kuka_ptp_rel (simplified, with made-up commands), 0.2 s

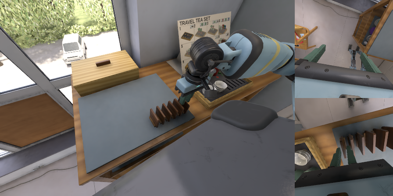R joints 116 76 -83 136 -88 93 63, 358 -318 80, 0 0 -100, 6 100 0, 19. L joints 9 126 37 101 125 -94 30, 445 380 293, 0 0 -100, 0 -100 0, 110. Torso joints 365. Base. Head -30 51. Camera 195 -38 441, 55 -32 -78, -50 -87 0

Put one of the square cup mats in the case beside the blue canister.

R: PTP_REL {A1 -1.69, A2 0.03, A3 -0.89, A4 0.01, A5 -2.10, A6 -1.46, A7 -0.07}
